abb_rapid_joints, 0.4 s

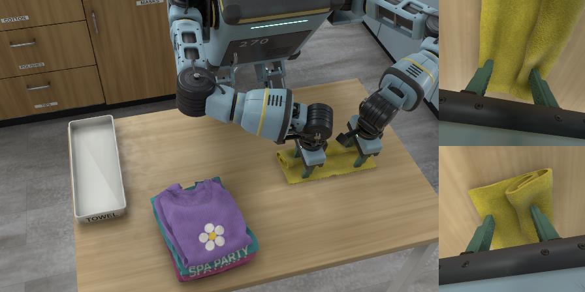R joints 121 13 -94 80 98 -89 -23, 516 -22 803, -18 1 -98, -98 -1 18, 57. L joints 130 28 -108 92 -74 80 -30, 514 135 803, -18 -1 -98, -98 0 18, 57. Torso joints 318. Base. Camera 1277 -454 1828, -64 16 -75, 24 97 1
T_ROB_R: MoveAbsJ [120.7,12.6,-94.3,80.3,98.1,-88.6,-23.1], vmax, fine, tool0;
T_ROB_R: g_MoveTo 57.2;
T_ROB_L: MoveAbsJ [130.2,28.4,-107.6,91.9,-74.4,80.5,-30.5], vmax, fine, tool0;
T_ROB_L: g_MoveTo 57.1;
Set_torso [317.5];
Set_base [0.0,0.0,0.0];

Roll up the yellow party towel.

T_ROB_R: MoveAbsJ [124.2,14.7,-94.5,87.3,96.2,-87.1,-18.1], vmax, fine, tool0;
T_ROB_R: g_MoveTo 51.4;
T_ROB_L: MoveAbsJ [133.7,30.6,-107.1,98.5,-77.5,79.4,-25.6], vmax, fine, tool0;
T_ROB_L: g_MoveTo 51.1;
Set_torso [319.5];
